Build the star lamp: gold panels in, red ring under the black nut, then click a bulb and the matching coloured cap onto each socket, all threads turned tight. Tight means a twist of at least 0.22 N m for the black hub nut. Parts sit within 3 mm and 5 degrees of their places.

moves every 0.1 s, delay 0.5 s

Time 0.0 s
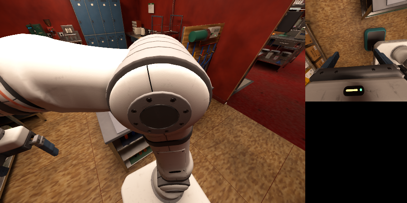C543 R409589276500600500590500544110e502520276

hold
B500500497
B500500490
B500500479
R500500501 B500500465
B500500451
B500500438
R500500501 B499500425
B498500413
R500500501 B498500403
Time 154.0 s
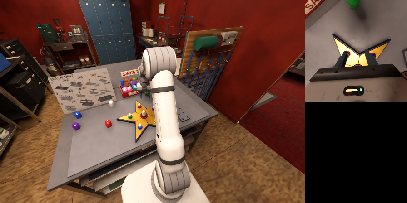C543 R486640413500600499600500501055e505535331

R501514534501489500500
R500512522501492500500
R500509512501495500500
R501506505
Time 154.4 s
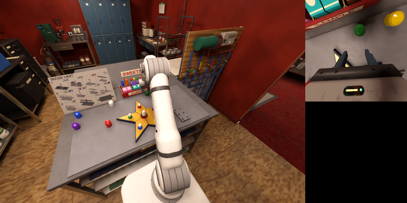C543 R487644434500600500597501524055e504549347

R501503502500499500500
R500501501
hold
hold
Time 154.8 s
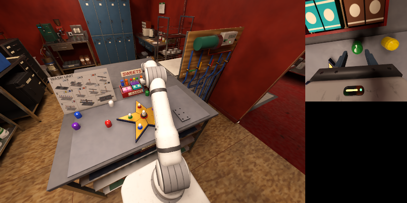C543 R488649446500600500593500538055e503562358

hold
R500500500
hold
hold
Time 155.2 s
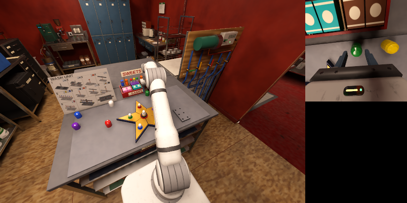C543 R488650448500600500592500539055e503565360

R501508500
R502517499
R502520499
R501516500500500500490
R500511500
R500509500
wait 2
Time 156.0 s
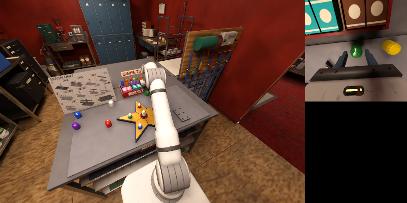C543 R488652448500600500592500539055e503566360

hold
R500499500500500500485
hold
hold
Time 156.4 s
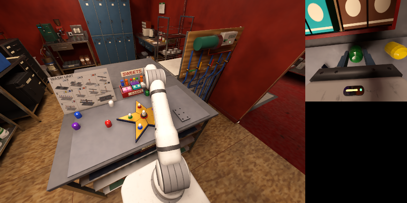C543 R488659447500600500592500539045e503567361

hold
hold
hold
R500493499
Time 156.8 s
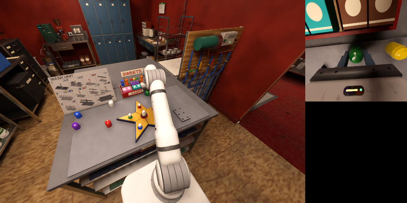C543 R488659448500600500592500539041e503568361

R500484497
R496473489
R492467479
R486467467
R483472459
R481479454
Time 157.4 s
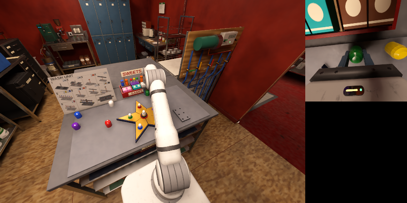C543 R488659447500600500592500539040e503567361

R481483453
R480487452
R480489452
R480491452
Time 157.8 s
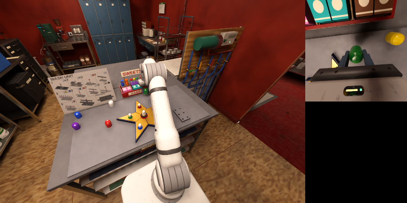C543 R485647440500600500592500539040e503557354

R480492451
R479494450
R479495451
R480497451
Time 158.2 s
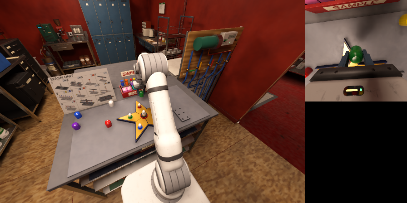C543 R476639419500600500592500539040e500542339

R480498452
R483501458
R486502467
R491503477
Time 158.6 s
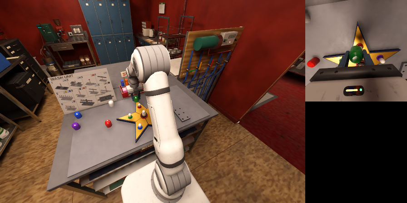C543 R469636401500600500592500539040e499533325

R494503485
R496503492
R498503497
hold
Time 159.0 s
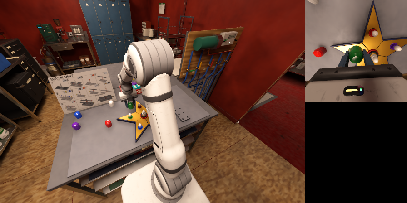C543 R460636381500600500592500539040e499527313

hold
hold
hold
hold
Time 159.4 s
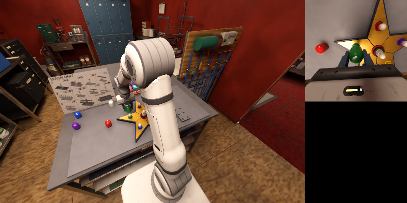C543 R458637375500600500592500539040e498526309

R502510496
R503520494
R503526495
R501525498500499500500
R501521499500492500500
R500515499501484500500
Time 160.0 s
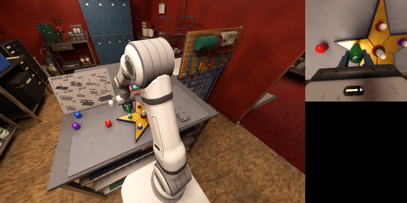C543 R457638375500600500592500539040e498526310

R500509499501480501500
R500507500500480500500
R500507500500481500500
R500509500500482500500
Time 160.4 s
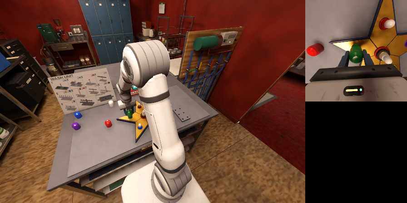C543 R458647373500600500592500540040e496528313

R500512499500489500500
R501516500
R501517500
hold
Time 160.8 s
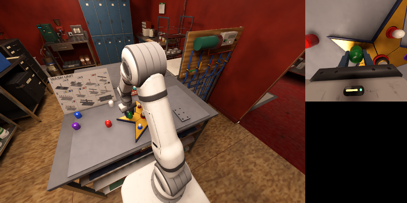C543 R458652373500600500577500563040e495529315

hold
R501509500499500499500
R501502500
R501499500
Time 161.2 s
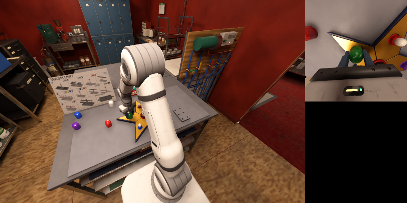C543 R458653374499600501568500573040e493530317

R501497500
hold
hold
R501497500499500499511
hold
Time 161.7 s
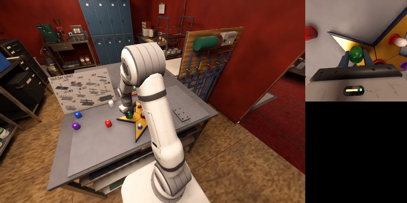C543 R458653373499600501568500573040e494530316

hold
hold
hold
hold
R500489499
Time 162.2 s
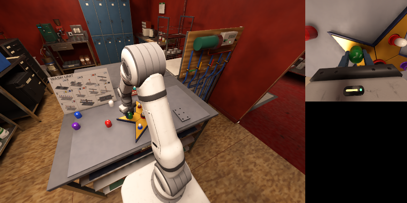C543 R458653373499600501568500573040e494529316

R498478499
R488470500500498501500
R475470501500496502503
R460477503501494502500
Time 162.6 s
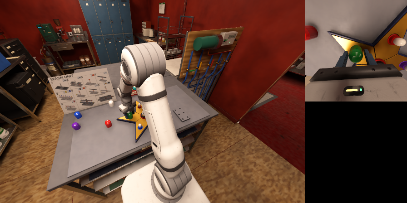C543 R459653373500600500568500573051e494529316

R451486503501492502500
R446495503501492502500
R444498503500492502500
R444500503500493503500
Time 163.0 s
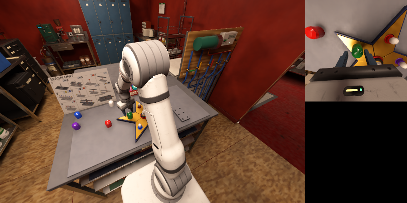C543 R457645373499600500567501574051e496528312

R445501503501493503500
R446502503501492503500
R445503503501492502500
R445504503501492502500
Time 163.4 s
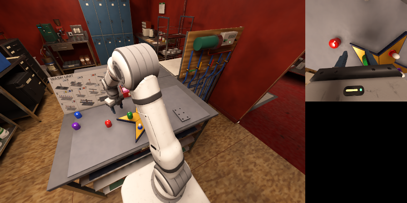C543 R436639375496600501559501581054e490530312

R445506503502493503500
R445506503502493503500
R446507503501493503500
R445508503501492502500
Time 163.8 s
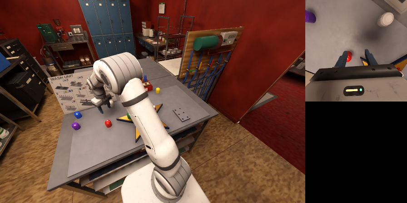C543 R413639376493600501549502587054e478536317

R446508503502492503500
R446509503502492503500
R448511503502493503500
R455512503501494502500
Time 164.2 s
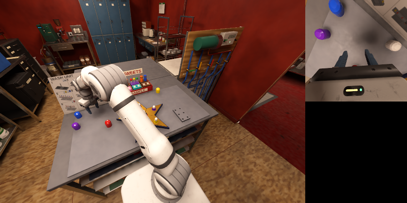C543 R391641377490600502540502592054e465546321

R464511502501495502500
R476508502501496502500
R484507501
R492504500501499501500
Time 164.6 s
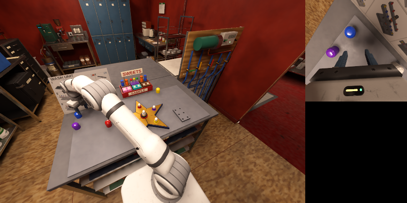C543 R369645379487599503530501596054e452561324

R497503500
hold
R500500501500500500500
hold
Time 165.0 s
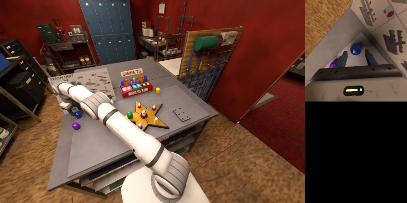C543 R356649379485599503523501597054e442578326

R500500500
hold
hold
hold
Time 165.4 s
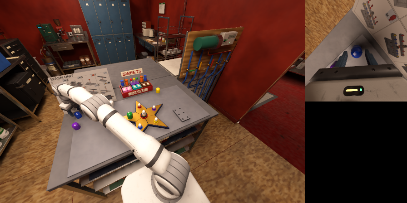C543 R354651379485599504523500597054e440581326

R502508500499500497500
R503515500499500495500
R502519500499500495500
R501515499500500498490
R501511499
R500507500
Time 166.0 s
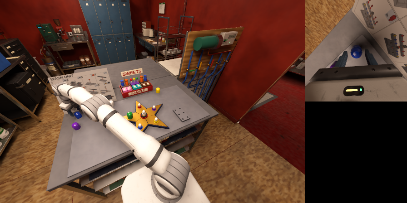C543 R354651379485599504522500597054e440582326

R500504500
hold
hold
R500499500500500500485
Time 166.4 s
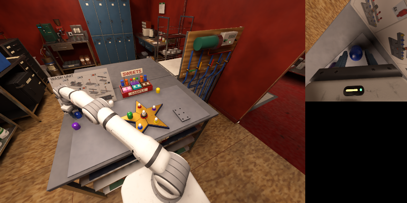C543 R355657379490599502522500597054e438588327

R500500500
hold
hold
hold
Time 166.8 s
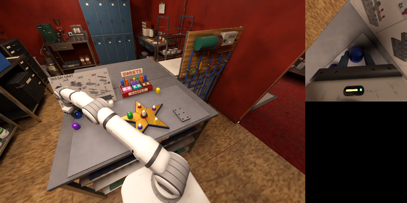C543 R355659379490599503522500597044e438588327

hold
R501492500
R504483499
R516472496500501500500
R531469493500502500500
R544470490500502500500
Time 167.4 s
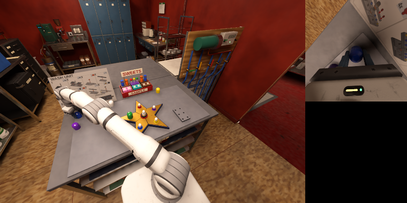C543 R355659379490599503522500597040e438588327

R552476488500502500500
R555482487499502500500
R557486487499502499500
R557489487500502499500
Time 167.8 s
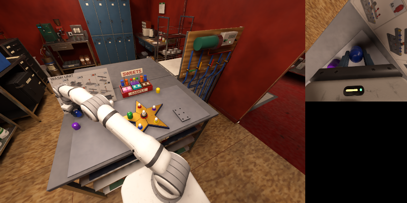C543 R357654379490599503523500597040e441582326

R557490487500502499500
R558491487500502499500
R558493487499502499500
R557494487500503499500
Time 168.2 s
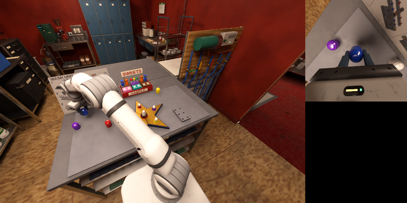C543 R379642374489599503526500597040e455555321

R557494487
R558495487500502500500
R558496487499502500500
R557496487499503499500
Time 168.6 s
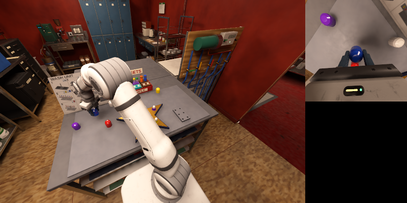C543 R400639369489599503529500596040e471539314

R557497487
R557498487500502499500
R558498487500502500500
R558499487500503500500
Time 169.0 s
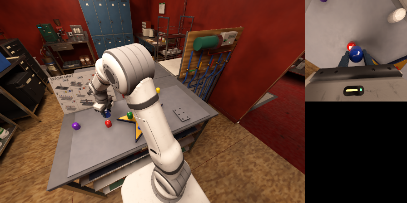C543 R423637364489599504532500595040e487529307

R556500487
R548502489500502499500
R539503492
R527504495500501499500
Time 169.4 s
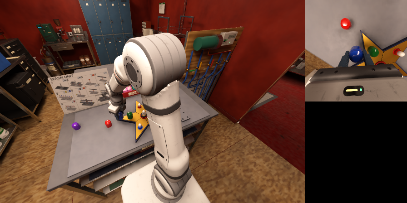C543 R449635358489599504535500594040e501522298

R517503497500501499500
R509502498
R504502499
hold
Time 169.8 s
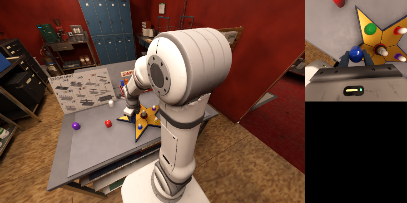C543 R470636353489599504538500593040e512519288

hold
R500500500
hold
hold
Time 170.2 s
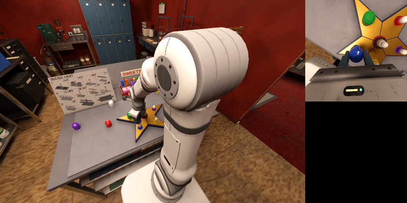C543 R477637351490599504539500592040e515519285

R503509499
R506519497
R506526498
R503525499500501500500
R500520500500508500500
R500515500500516500500
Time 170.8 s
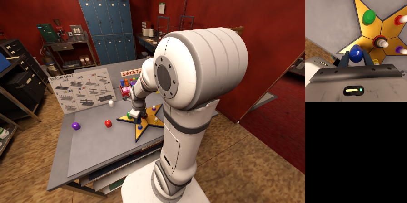C543 R477637351490599504539500592040e515519285

R500510500500520500500
R500507500500520500500
R500507500500519500500
R500508500500518500500
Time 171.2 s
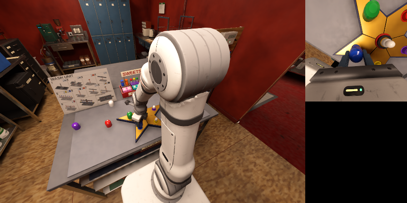C543 R479646351490599504539500592040e512519291

R500511500500511500500
R500515499500504500500
R500516499
hold
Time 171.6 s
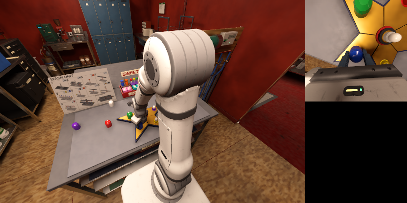C543 R479651351491599506558500582040e510520294

hold
R501507500
R501502500
R501499500
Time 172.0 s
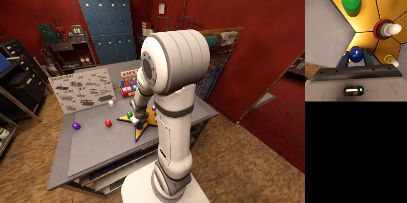C543 R479653351492599508573500569041e509521297

R501497500
hold
hold
R501497500499500499511
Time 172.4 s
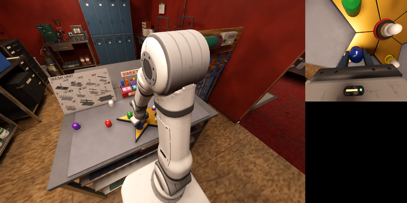C543 R479653351492599509573500569040e509520296

hold
hold
hold
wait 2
R500489499
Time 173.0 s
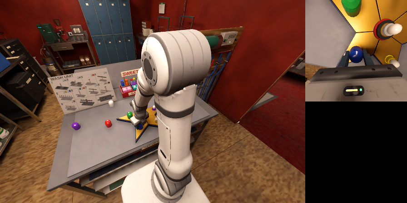C543 R479653351492599508573500568040e510520295

R498478500
R488470501
R476470503499500499503
R462479506498500498500
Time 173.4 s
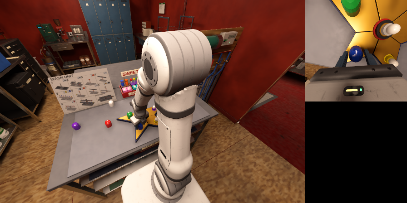C543 R479652351493599508573500568051e510520295

R452490507
R447500508498500499500
R446503509498500499500
R447507508497500498500
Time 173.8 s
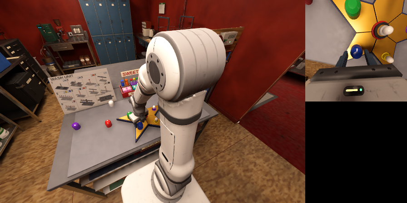C543 R477645351493599508573500568051e512519290

R447509508
R447512508498500499500
R449514508498500499500
R457515507498500499500
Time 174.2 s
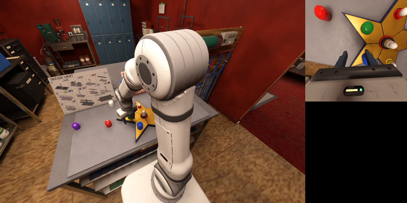C543 R460640353495600506573499568054e506521294

R466514505
R478511503
R487510502500500500500
R494507501
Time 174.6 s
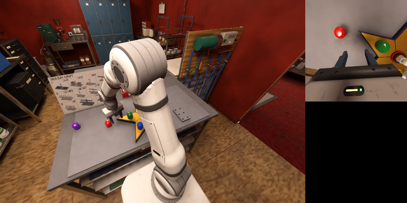C543 R438643357498600502573500568054e491526304

R498504501
hold
hold
hold
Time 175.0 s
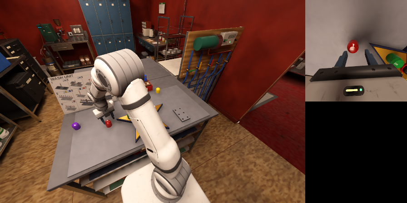C543 R424649359500600501573500568054e479533310

hold
hold
R498502498
R496505497
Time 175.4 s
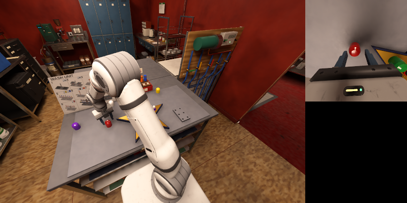C543 R422651360500600500573500568054e477534311

R496514498
R498521500499500500490
R500520500
R500512500
hold
R500501500
